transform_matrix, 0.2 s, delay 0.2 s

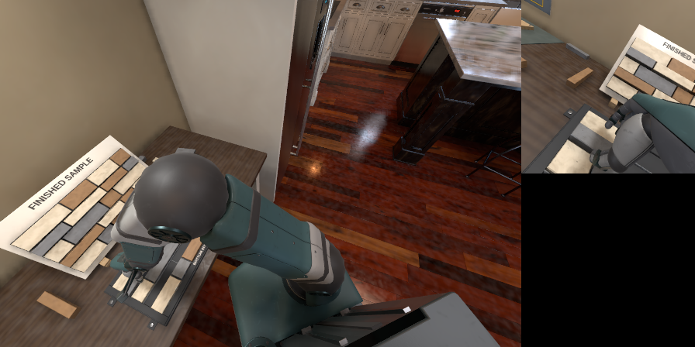R 252 495 882, -18 16 -97, 67 74 0, 27, tips 15 18 124, 15 76 125, 7 44 74. Base. Camera 10 148 1573, 57 -20 -80, -33 -94 0
matrix: -0.721 0.669 -0.181 0.252 0.649 0.743 0.163 0.495 0.243 0.000 -0.970 0.882; gripper: 0.027; thumb: 0.015 0.018 0.124; index: 0.015 0.076 0.125; middle: 0.007 0.044 0.074
base: 0.000 0.000 0.000

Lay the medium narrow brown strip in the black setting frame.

matrix: -0.845 0.515 -0.141 0.217 0.508 0.857 0.083 0.539 0.164 -0.001 -0.987 0.908; gripper: 0.031; thumb: 0.015 0.015 0.124; index: 0.015 0.079 0.125; middle: 0.006 0.044 0.073
